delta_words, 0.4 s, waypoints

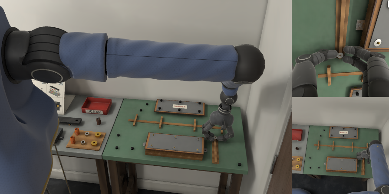R 316 1078 1157, -12 99 2, -98 -13 17, 14, tips 0 -19 159, 15 17 160, -15 17 160. Base. Camera 1909, -2 57 82, 100 3 0

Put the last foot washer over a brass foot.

R right 0 tipaway 0 close 10t500506500i500495500m500495500 B500500500
